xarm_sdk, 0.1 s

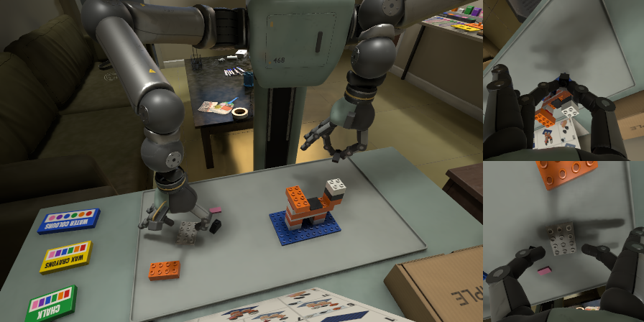R 567 -337 40, 1 0 -100, -23 -97 0, 54, tips 0 -37 132, 23 101 131, 0 35 134, -23 102 130. L 448 57 159, -2 -6 -100, 51 86 -6, 9, tips 0 14 144, 23 -89 140, 0 -12 146, -23 -82 144. Base. Camera 937 -195 560, -76 1 -65, 4 100 -3
right.set_servo_cartesian([566.6, -337.0, 40.4, -180.0, -0.3, -13.1])
right.set_gripper_position(366)
right.move_thumb(0.0, -37.0, 132.4)
right.move_index(23.0, 100.7, 130.9)
right.move_middle(0.0, 34.9, 134.4)
right.move_ring(-23.0, 101.8, 130.0)
left.set_servo_cartesian([448.0, 57.3, 159.5, -176.8, 0.8, 149.2])
left.set_gripper_position(58)
left.move_thumb(0.0, 14.1, 143.7)
left.move_index(23.0, -88.7, 140.3)
left.move_middle(0.0, -12.3, 145.9)
left.move_ring(-23.0, -82.0, 143.8)
base.move(0.0, 0.0, 0.0)

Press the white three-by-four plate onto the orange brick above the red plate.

right.set_servo_cartesian([567.0, -337.3, 39.7, -179.9, -0.3, -13.1])
right.set_gripper_position(367)
right.move_thumb(0.0, -37.2, 133.3)
right.move_index(23.0, 103.2, 128.5)
right.move_middle(0.0, 34.7, 134.6)
right.move_ring(-23.0, 103.2, 128.5)
left.set_servo_cartesian([447.5, 59.3, 157.8, -176.8, 0.4, 149.9])
left.set_gripper_position(0)
left.move_thumb(0.0, -9.8, 130.5)
left.move_index(23.0, -89.1, 140.2)
left.move_middle(0.0, 24.0, 122.3)
left.move_ring(-23.0, -81.7, 144.0)
base.move(-0.1, 0.0, 0.0)
